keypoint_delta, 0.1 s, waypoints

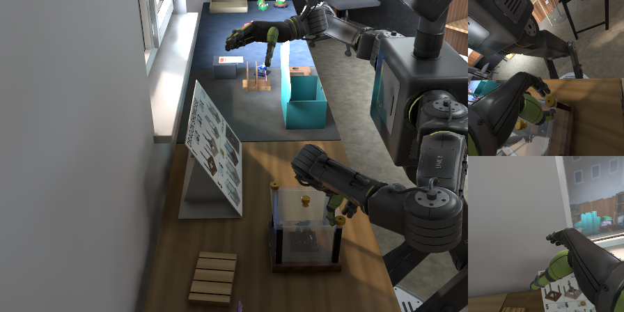R 28 475 1236, -50 47 -72, -86 -35 37, 96, tips 15 -12 123, 21 106 124, 4 106 125, -13 107 122, -28 104 102. L 241 776 920, 0 100 1, -80 1 -60, 37, tips 16 -21 124, 23 -72 125, 6 -73 126, -10 -41 63, -21 -39 57. Camera 1754, -1 54 84, 100 2 0

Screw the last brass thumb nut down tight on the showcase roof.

R500501500500501500500501500 L500464500498501498505501503t500500500i500499500m500499500r500500502l500500503
